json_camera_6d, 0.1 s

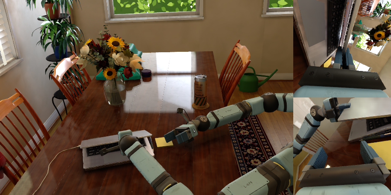R 120 185 1405, -83 35 -44, -44 8 89, 94. L -99 184 1346, -21 1 98, -15 -99 -2, 6. Camera 1606, -6 -90 -43
{"right": {"position": [0.120, 0.185, 1.405], "rotation": [-0.352, -0.932, -0.086, -0.440, 0.083, 0.894], "gripper": 0.094}, "left": {"position": [-0.099, 0.184, 1.346], "rotation": [-0.966, 0.152, -0.208, -0.151, -0.988, -0.021], "gripper": 0.006}}

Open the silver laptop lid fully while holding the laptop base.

{"right": {"position": [0.120, 0.184, 1.405], "rotation": [-0.351, -0.932, -0.086, -0.440, 0.083, 0.894], "gripper": 0.094}, "left": {"position": [-0.089, 0.181, 1.353], "rotation": [-0.945, 0.195, -0.263, -0.196, -0.980, -0.025], "gripper": 0.000}}
